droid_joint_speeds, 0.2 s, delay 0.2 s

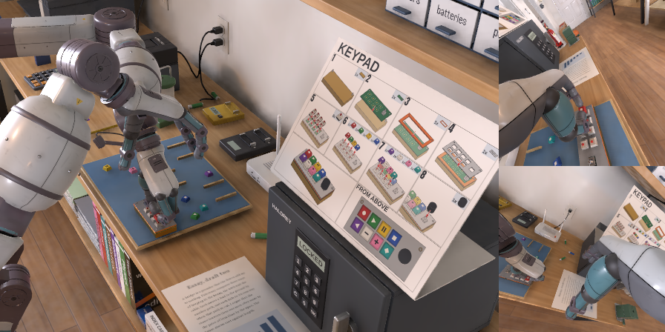R joints 12 78 68 122 88 -98 21, 498 -546 340, 0 0 -100, 100 0 0, 119, tips 21 -14 152, 30 130 154, 6 130 155. L joints 125 -3 -93 99 68 -55 34, 521 -407 67, 0 0 -100, -26 97 0, 3, tips 24 -40 133, 27 -72 136, 9 -55 82. Torso joints 277. Camera 243 -1536 1018, 34 75 -57, 92 -40 1

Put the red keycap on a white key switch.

[0.00, 0.00, 0.00, 0.00, 0.00, 0.00, 0.00, 0.00, 0.000, 0.000, 0.000, 0.000, 0.000, 0.000, 0.000, 0.000, 0.000, -0.01, -0.01, 0.01, -0.03, 0.07, 0.00, -0.06, 1.00, 0.000, 0.000, 0.000, 0.000, 0.000, 0.000, 0.000, 0.000, 0.000, 0.000]
